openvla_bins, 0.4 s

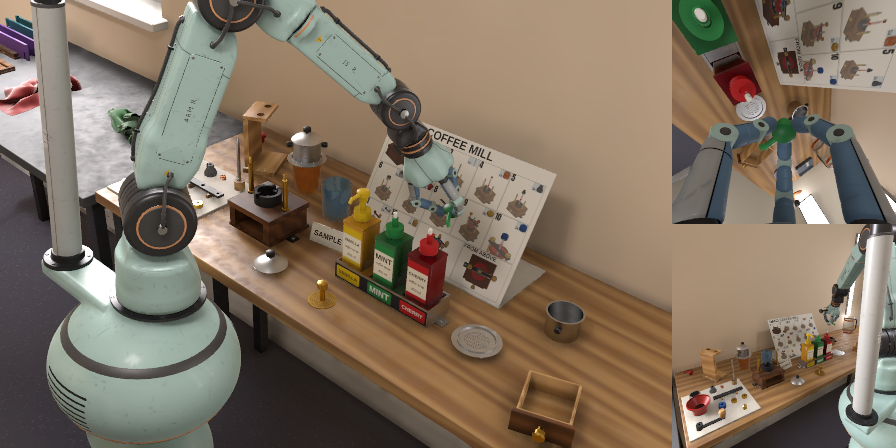R 214 -33 1518, 45 68 57, 89 -35 -28, 20, tips 0 -17 145, 15 9 146, -17 10 146. Base. Camera 1036, 3 -85 -53

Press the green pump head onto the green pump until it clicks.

88 91 142 131 135 212 42 128 128 128 128 128 128 128 128 128 128 128 128
